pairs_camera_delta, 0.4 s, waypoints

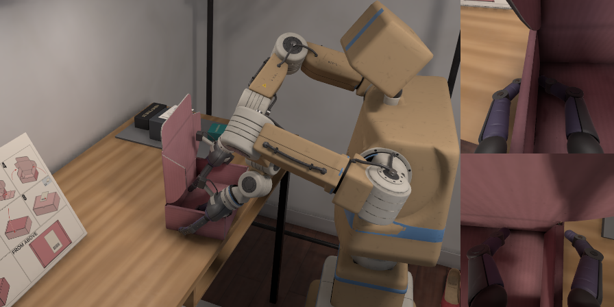R -96 67 1624, -57 60 56, 24 -54 81, 95, tips 0 -56 146, 0 56 147. L -119 190 1444, -77 49 42, 17 -47 87, 5, tips 0 8 144, 0 -13 146. Base. Camera 897, 3 -87 -49

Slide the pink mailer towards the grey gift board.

R: position x=+0 y=+0 z=+1 rotation rx=+0.0 ry=+0.3 rz=+0.2 grip=-1 thumb thumb_x=+0 thumb_y=+2 thumb_z=+0 index index_x=+0 index_y=+1 index_z=+0 | L: position x=+1 y=+0 z=+2 rotation rx=+0.6 ry=+0.1 rz=+0.6 grip=-5 thumb thumb_x=+0 thumb_y=-3 thumb_z=-1 index index_x=+0 index_y=+12 index_z=-4 | base forward=+41 left=-100 turn_left=+6.7
